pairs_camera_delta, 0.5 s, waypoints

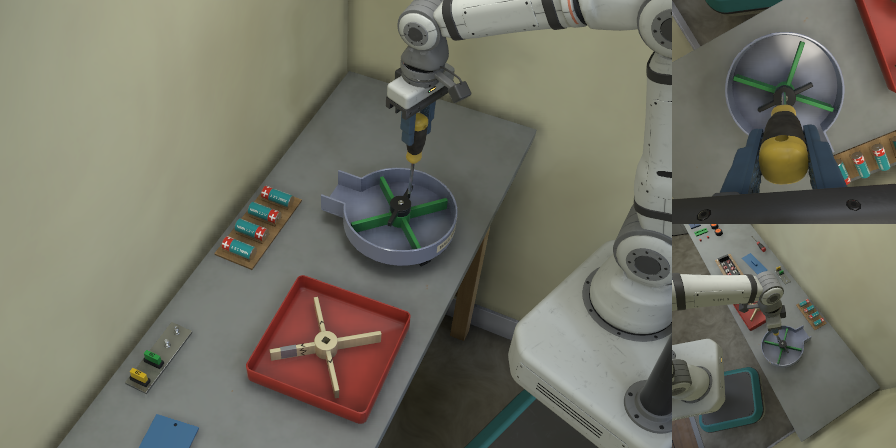R 136 -157 1442, 0 66 75, -74 51 -44, 31. Base. Camera 1268, 0 -66 -75

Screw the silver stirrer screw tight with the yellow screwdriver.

position x=-12 y=+0 z=+20 rotation rx=+0.0 ry=+0.0 rz=+0.1 grip=-30 | base forward=-1 left=+0 turn_left=+0.0
